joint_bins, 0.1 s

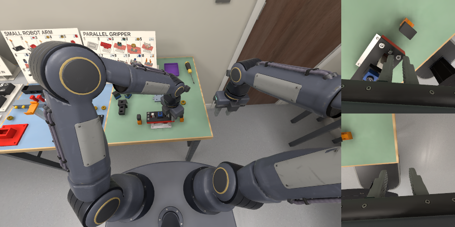R joints 13 1 16 119 -23 63 14, 337 -249 172, 0 0 -100, 0 -100 0, 40. L joints -38 42 0 102 -21 50 -3, 385 -36 81, 0 0 -100, -83 -56 0, 16. Torso joints 431. Base. Head -4 58. Camera 41 -6 670, 53 -4 -85, -7 -100 0

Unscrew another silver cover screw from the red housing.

128 128 128 128 128 128 128 93 128 129 128 128 127 128 126 37 128 128 128 128 128 128
